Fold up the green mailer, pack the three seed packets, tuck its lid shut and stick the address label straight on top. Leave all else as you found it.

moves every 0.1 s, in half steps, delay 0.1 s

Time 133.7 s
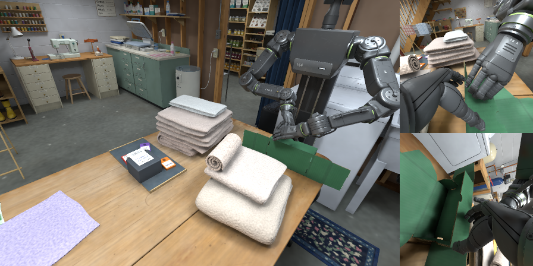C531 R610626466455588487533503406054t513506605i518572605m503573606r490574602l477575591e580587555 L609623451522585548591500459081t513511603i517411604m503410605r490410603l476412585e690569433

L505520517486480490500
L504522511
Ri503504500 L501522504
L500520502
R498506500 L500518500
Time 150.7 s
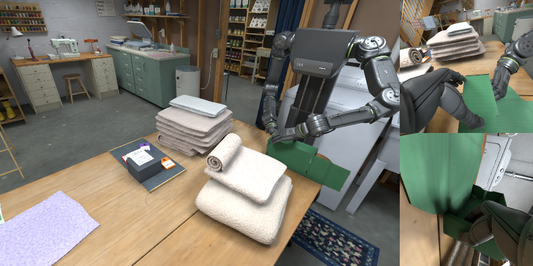C531 R603652469443550435577503436018t513526604i518555605m503557604r490558602l477556592e627605579 L609628453520587545595495468081t513508603i518413605m503410605r490410603l476412585e692570433

Rt500502499m500501500r500501500
Rt500504499i500497499m500500501l500497500 Lt496498500
Rt501513496i499493498m500497499r500500501
Rt502523491i499488496m500494498r500498500l500499500
Rt504529487i499485495m500493497r500497499l500498500 Li494512502
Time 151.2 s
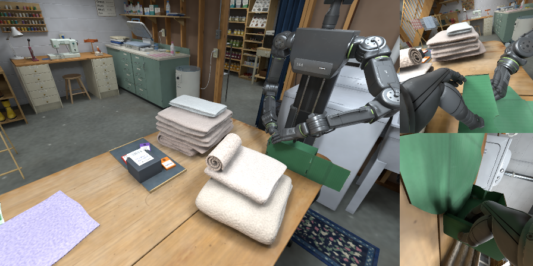C531 R603652469443550435577503436016t513527604i517554605m503556604r490558602l477555592e627605579 L609628453520587545595495468081t513508603i518413605m503410605r490410603l476412585e692570433

Rr500496499
Rm501494498
Rr500497500l501497499
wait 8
Rr500496499l500498500
hold
Lt497498500
hold
hold
Li495512502
hold
hold
hold
hold
Rt503527487m500495499l501497499
hold
hold
hold
hold
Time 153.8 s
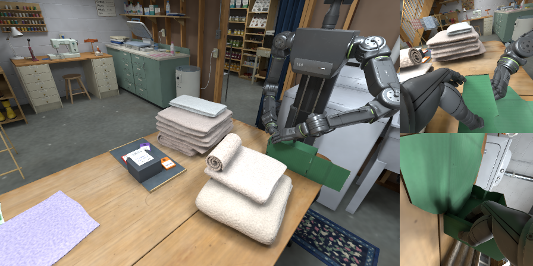C531 R603652469443550435577503436014t513528604i517553605m504555605r490556602l477554591e627605579 L609628453520587545595495468081t513508603i517413605m503410605r490410603l476412585e692570433

hold
hold
hold
hold
hold
hold
hold
hold
hold
hold
hold
hold
hold
Lt498498500
hold
hold
hold
hold
hold
hold
Li496512502
hold
Ri500487496m499495498r500496499l500498500
hold
hold
hold
hold
Li495512502
hold
Lt497498500
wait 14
Li494512502
hold
hold
hold
hold
hold
hold
hold
hold
hold
Li495512502
hold
hold
hold
Rm501496499r501495498l501497499
hold
hold
hold
hold
Rr500497499l500498500
hold
hold
hold
hold
Rt502521492i499490497r500497499
Rt501507498i500497499m500499500r500499500l500499500
Rt500499500i500501500m500501500r500501500l500501500
Rt500499500m500502500r500502500l500502500
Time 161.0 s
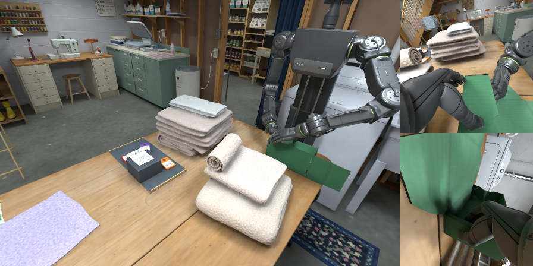C531 R603652469443550435577503436015t513527604i518553605m503556605r490556602l477554592e627605579 L609628453520587545595495468081t513508602i518413604m503410605r490410603l476412585e692570433

Rt500499500i500502500m500502500r500502500l500503500
Rt500499500i500502500m500503500r500503500l500503500
Rt500497499i500504500m500504500r500504500l500504500
Rt500497499i500504500m500504500r500504500
Rm500503500
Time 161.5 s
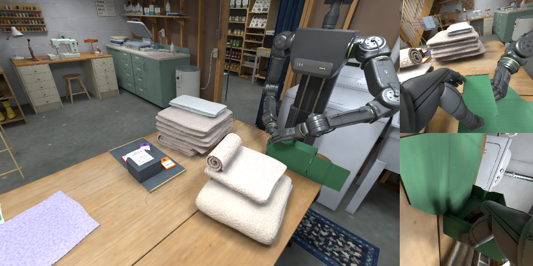C531 R604652469443550435577503436023t512523604i518558605m503560605r490561602l477559592e627605579 L610628453520587545595495468081t513508602i518413604m503410605r490410603l476412585e692570433

Rt500499500m500502500
R498502498498500500500i500499500m500500499
R497500494494500503500m500499500
R494498489489500508500
R491496485486500511500
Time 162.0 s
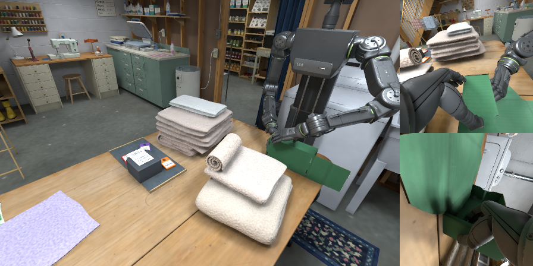C531 R603652469443549434577503436026t512521604i518559605m503562605r490563602l477561592e626605579 L609628453520587545595495468081t513508602i517413604m503410605r490410603l476412585e692570433

R491496483484500513500i500499500m500499500r500499500
R490494481482500514500
R489496484484502511500
R490500490489500508500t500501500i500498500r500499500
Rt500499500i499499500r500496500l500499500
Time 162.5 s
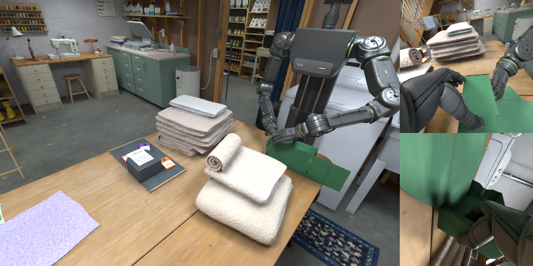C531 R602650465439537430576502435027t513520604i518559605m503561605r490562602l477560592e616604579 L609628453520587545595495468081t513508602i517413604m503410605r490410603l476412585e692570433

R497504496t500504500i499497500m500499500r500493500l500496500
R498504498498500500500t500508499i499495499m500498500
Rr500499500
Rt500506499m500498500r500499500l500498500 Li496512502
Rt500504499i500498499m500499500
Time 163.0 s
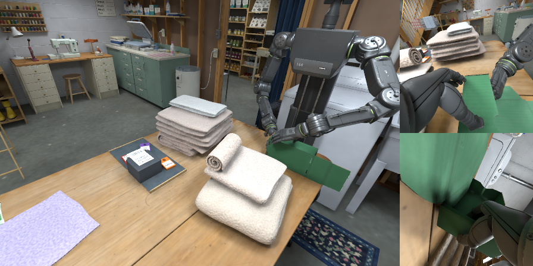C531 R601650465439535429576502435023t513522604i517557605m503559605r490558602l477557592e611603578 L609628453520587545595495468081t513508602i517413604m503410605r490410603l476412585e692570433

Rt500502500i500499500r500499500
Rt500501500m500501500l500499500
Ri500499500 Li496513503
R498506498t500501500i501500500
Li495512502
R496506499t500501500 Lt498499500
Ri499500500
Rt500500499
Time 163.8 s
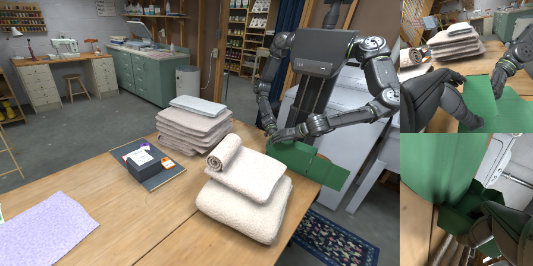C531 R601650465439535429576502435025t513521604i518557605m503560605r490558602l477556592e611603578 L609628453520587545595495468081t513508602i518413605m503410605r490410603l476412585e692570433

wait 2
Rt500501500
Rt501509499i500495499m500498500r500498499
Rt502519495i500490497m500495499r500497499l500499500
Rt503528489i500484495m500493498r500496499l500498500
Rt503528489m500493498
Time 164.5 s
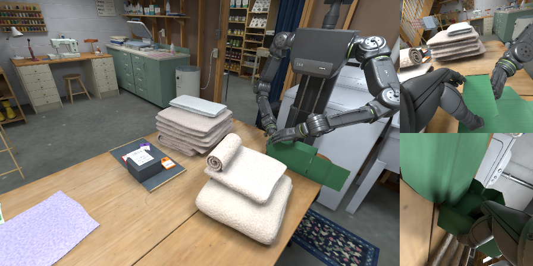C531 R601650465439534429576502435022t513523604i517556605m503558605r490558602l477556592e610603578 L609628453520587545595495468081t513508602i518413604m503410605r490410603l476412585e692570433

Rt503528489i499484495r500495499l500497499
Rm501494498
R498506500r500496499l500497500 Li496512502
R498506500500500500500
R498504500
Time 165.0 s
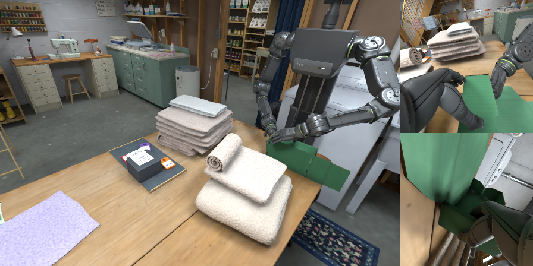C531 R600650465438535429576502435015t513526604i517553604m504555604r489555601l477553591e610603578 L609628453519587545595495469081t513508602i518413605m503410605r490410603l476412585e692570433

R498504500
R498504500r500497500l501500500
R498504500
R498504500t503525489i500484495m500494499l501497499
Rr501496499
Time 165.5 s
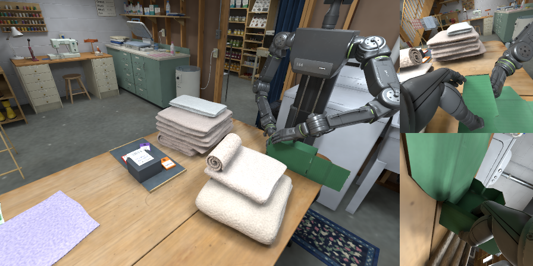C531 R600650466439534429576502435012t513529603i517553604m504554604r489554602l477553592e610603579 L609628453520587545595495469081t513508602i518413605m503410605r490410603l476412585e692570433

hold
hold
Rt503526488i500485494m500495499l499500500
Li496512503
hold
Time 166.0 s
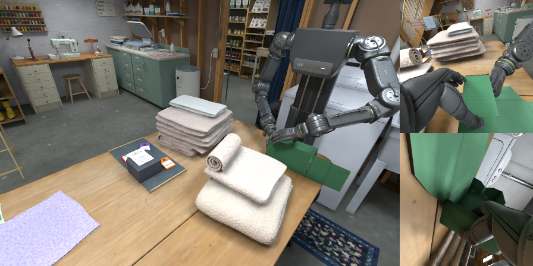C531 R599650466438534429576502435005t513531603i518548604m504549604r490550601l477550591e609603579 L609628453519587545595495469081t513508602i518413605m503410605r490410603l476412585e692570433

Rm500496498 Li496511502
hold
hold
hold
Lt499498500
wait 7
Li495511502
R504506497t503521490i498489496m500497498
R504506499502500498500t502517493i498492497m500498499 L504516501497502493500
R506508499505500495500t502514495i499493498m500499500r499501501 L504516501496502491500
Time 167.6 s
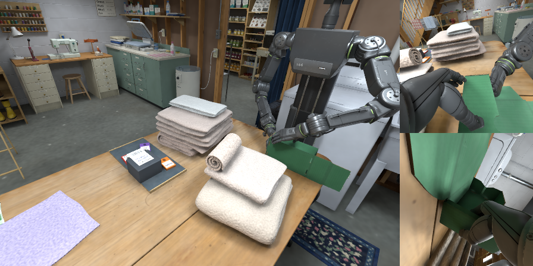C531 R599650466438534429576502435004t513531603i518548604m504548603r490550601l477550591e609603579 L609628453519587545595495469081t513508602i518413605m503410605r490410603l476412585e692570433

R508508500511498492500t502512496i500494498 L505516503496500489500
R507512505516498487500t502511496i500495498m500500499l500501501e589512498 L505514503495500487500
R508518509521498484500i500496499m500501500e600512491 L505514503493500487500t498499501
R508520511521500484500t503511496i500497499r500499500e589508487 L507516503493502487500
R503518506t504511497i500498499l500499500e555504488 L507516505
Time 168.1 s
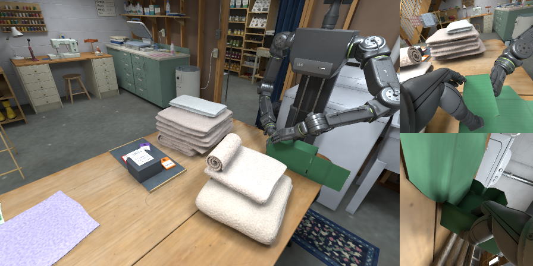C531 R600650466441542431576502435006t511529604i518548604m504549603r489551602l477551592e619604579 L609628453522587544595491469081t513507602i518414605m503410605r490410603l476412585e691569433

R498514498511502492500t505510497e520502488 L509516506t500502501
R490512492 L509518506t501503500
R488510488t506510497l501499500 L509518506t501503500
R485510485t506509497 L509520506499502494500
R482510481
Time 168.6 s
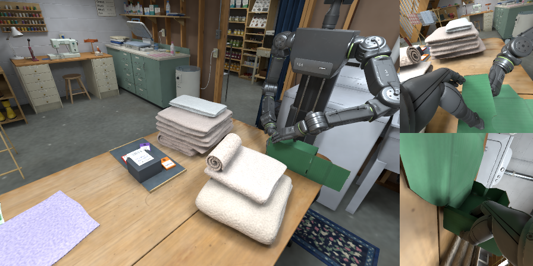C531 R600652467442549435576503435006t510530604i518548604m504549604r489550602l476550592e624605577 L610627454523587543595490469081t512509603i515411604m503410605r490410603l476412585e691568433

R478510478l501499500 L509520506501502496500
R477512476t502508497i500496499 L509522506i501514503
R480512479 L510522508501504496500i502515504
Rt500508498m500501501 L510522510502504498500i504515504m503502501
L510522510502506500500m503503501
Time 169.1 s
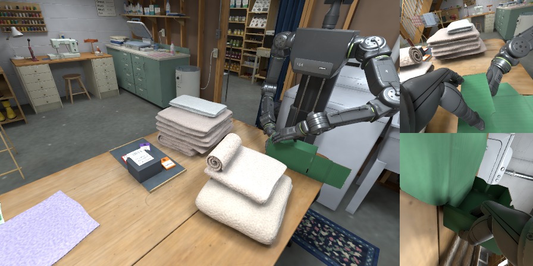C531 R599652465442548434576503435006t513530603i518548604m504549604r489550602l476549592e622605575 L610628454521588544595492470081t512510603i512409603m501408605r490410603l476412585e692569433

Ri499497499 L508524511502506500500i505516504m504504501
L508524511502506500500i505516505
R488510490 L506522509i506516504m505505501
R495510497 L503520507501508494500t499500500
R500510502 L501518504500508490500i506515504m505505501
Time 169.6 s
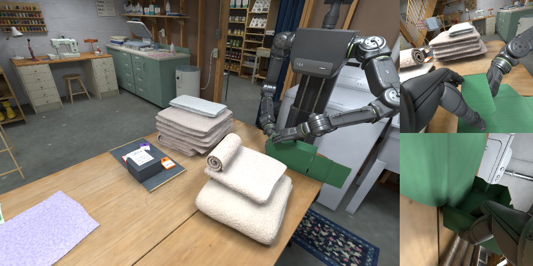C531 R599652465442548434576503435007t513530604i517548604m504550605r489550602l476548592e621605575 L610628453517588545596497471081t514511603i513409603m502409605r490410603l476412585e694570433

R505510507 L501518504t498500500i504515504
R508508509l501499500 L501518504t498499500i504514504
Rt502510497i500496499m500499500 Li502513503
Rt503510497 Lm498498500
Ri500495499 Lm497497499
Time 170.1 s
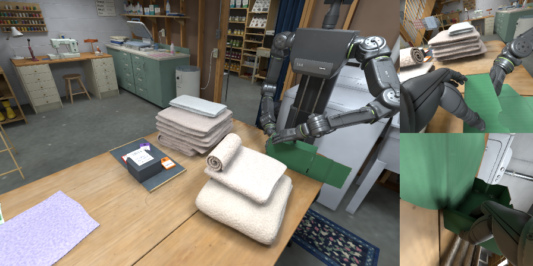C531 R600652466442548434576503435007t511530604i517548605m504550605r489550602l477548592e622605577 L609629453519587545595495470081t513511603i521413605m507413606r490410603l476412585e693570433

hold
Rt504510497l500499500
Li498511502
hold
Li497511502
hold
Li496512503
L505516507t499499500
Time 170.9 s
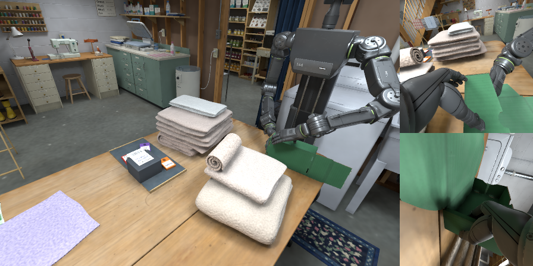C531 R600652467442549435576503435007t511530604i517548605m504550605r489550602l476547592e623605577 L609629453519587545595495469081t513511603i521413605m504410605r490410603l476412585e692570433

Li496511502
Rt505510497 Li495511502
hold
Ri500495498 Lt500498500i495511502
Lt500500501i495511502
Li495511502
Li495511502
hold
Li494511502
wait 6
Li494511501
Rt505510497
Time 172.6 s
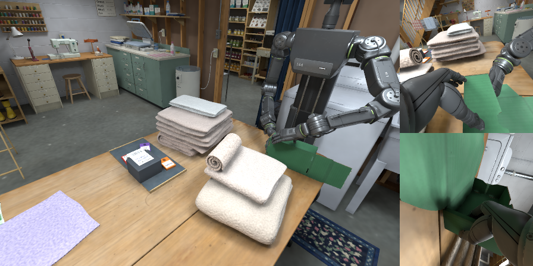C531 R600652467442549435576503435007t512530604i517548605m504549605r489550602l476547592e623605577 L609628453519587545595496468081t512510603i518414605m504410605r490410603l476412585e692570433

hold
Li494512502
Li494513503
hold
Li494511502
hold
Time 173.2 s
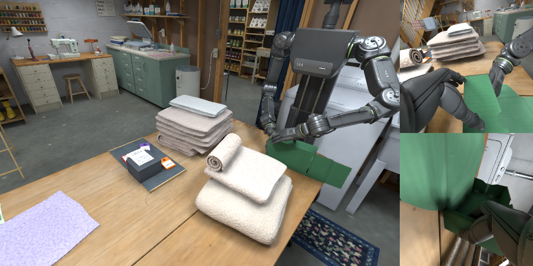C531 R600652467442549435576503435006t512530604i517548605m504550605r489550602l476547592e623605577 L609628453519587545595496468081t512510603i518414605m504410605r490410603l476412585e692570433

Li494510501
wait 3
R500504502502490498500t503507498i500496499e465496509 Li494511502
R501506504502482498500t501502500i500499500 Li494512502
R501506506502482500500t500499500i500501500m500501500r500501500l500501500e430490515
Rt500499500i500502500m500502500r500502500l500502500 Li494512502
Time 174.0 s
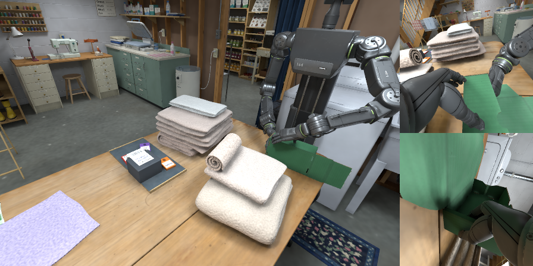C531 R600652467445550433578503438007t512529605i518548605m504549605r489550602l477547592e619605577 L610628453519587545595496468081t512510603i517413605m504410605r490410603l476412585e692570433

Rt501499499i500503500m500503500r500503500l500503500 Li494511502
R501502504500498498500t501498499i500503500m500503500r500503500l500504500
R508496513499498496500t501494500i500508500m500507500r500507500l499509500
R517488527501496494500t500489500i500513500m500512500r500509500l500512500
R530476549502494489500t500484500i500517500m500516500r500514500l500517500
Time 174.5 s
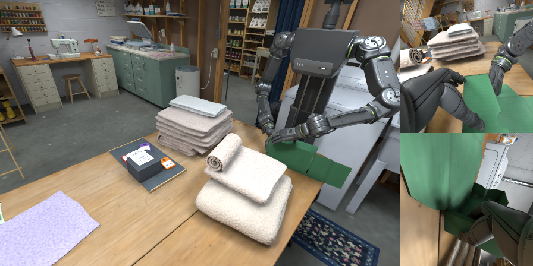C531 R601652467449550431581503442015t513525604i518552605m504554605r489554602l476552592e613604579 L610628453519587545595496468081t512510603i517413605m504410605r490410603l476412585e692570433

R540464564504494487500t500485500i500515500m500514501r500511501l500517500e536492571
R545450567508498480500t500489500i500510500r500511500l501512500e556492571
R540442564515502473500m500504500e570494558
R528440550523506469500l501502499
R517442535529510468500m500501500
